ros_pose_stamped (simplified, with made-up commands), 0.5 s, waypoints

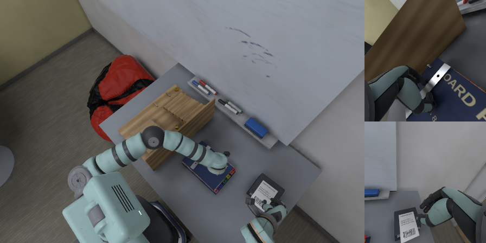R 548 -301 1035, 32 39 -87, 77 -64 0, 13, tips 12 26 104, 18 52 105, 3 52 105. L 545 33 804, 0 4 -100, 4 -100 -4, 12, tips 15 -22 90, 15 -55 91, 5 -37 53. Base. Camera 307 -203 1872, 26 37 -89, 72 -69 -8
right_pose: {position: {x: 0.5485, y: -0.3011, z: 1.0345}, orientation: {x: -0.875, y: -0.410, z: -0.233, w: 0.112}}
right_gripper: {position: 0.0131}
right_thumb: {thumb_x: 0.0124, thumb_y: 0.0265, thumb_z: 0.1044}
right_index: {index_x: 0.0175, index_y: 0.0524, index_z: 0.1053}
right_middle: {middle_x: 0.0033, middle_y: 0.0521, middle_z: 0.1054}
left_pose: {position: {x: 0.5452, y: 0.0328, z: 0.8035}, orientation: {x: -1.000, y: -0.022, z: 0.002, w: 0.019}}
left_gripper: {position: 0.0120}
left_thumb: {thumb_x: 0.0148, thumb_y: -0.0217, thumb_z: 0.0903}
left_index: {index_x: 0.0147, index_y: -0.0551, index_z: 0.0915}
left_middle: {middle_x: 0.0051, middle_y: -0.0374, middle_z: 0.0531}
base: {forward: 0.0000, left: 0.0000, turn_left: 0.000}

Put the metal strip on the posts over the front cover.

right_pose: {position: {x: 0.5482, y: -0.3012, z: 1.0348}, orientation: {x: -0.875, y: -0.410, z: -0.233, w: 0.111}}
right_gripper: {position: 0.0129}
right_thumb: {thumb_x: 0.0125, thumb_y: 0.0268, thumb_z: 0.1040}
right_index: {index_x: 0.0175, index_y: 0.0526, index_z: 0.1053}
right_middle: {middle_x: 0.0033, middle_y: 0.0523, middle_z: 0.1051}
left_pose: {position: {x: 0.5452, y: 0.0326, z: 0.8032}, orientation: {x: -1.000, y: -0.022, z: 0.002, w: 0.018}}
left_gripper: {position: 0.0168}
left_thumb: {thumb_x: 0.0142, thumb_y: -0.0179, thumb_z: 0.0903}
left_index: {index_x: 0.0141, index_y: -0.0606, index_z: 0.0915}
left_middle: {middle_x: 0.0051, middle_y: -0.0362, middle_z: 0.0614}
base: {forward: 0.0001, left: 0.0002, turn_left: 0.000}
